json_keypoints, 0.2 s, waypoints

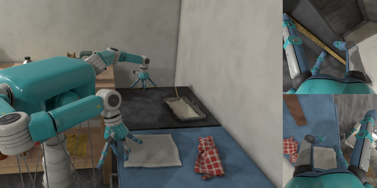R 517 -100 157, 25 2 -97, -93 27 -24, 31, tips 0 -22 123, 93 0 111, 0 22 123, -93 0 111. L 25 831 12, 2 0 -100, -73 69 -1, 29, tips 0 21 123, 96 0 109, 0 -22 123, -94 0 111. Base. Camera 950 -671 698, -49 78 -39, 84 54 3
{"right": {"points": [486.7, -101.9, 273.5, 540.3, -106.7, 163.3, 493.0, -93.2, 151.3], "thumb": [0.0, -22.1, 123.4], "index": [93.0, 0.0, 111.4], "middle": [0.0, 21.9, 122.9], "ring": [-93.2, 0.0, 111.2]}, "left": {"points": [22.9, 831.4, 132.1, 6.9, 848.1, 11.8, 42.6, 814.4, 12.4], "thumb": [0.0, 20.9, 122.8], "index": [96.1, 0.0, 108.7], "middle": [0.0, -21.7, 123.2], "ring": [-94.0, 0.0, 110.5]}, "base": [0.0, 0.0, 0.000]}

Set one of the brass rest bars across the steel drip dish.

{"right": {"points": [486.6, -101.7, 272.3, 540.3, -106.6, 162.1, 492.7, -93.1, 150.1], "thumb": [0.0, -22.4, 123.3], "index": [95.9, 0.0, 108.5], "middle": [0.0, 22.2, 123.2], "ring": [-96.4, 0.0, 108.0]}, "left": {"points": [22.8, 830.6, 127.1, 7.1, 847.0, 6.7, 42.6, 813.5, 7.5], "thumb": [0.0, 21.4, 123.1], "index": [95.8, 0.0, 109.1], "middle": [0.0, -20.7, 123.2], "ring": [-96.4, 0.0, 108.2]}}
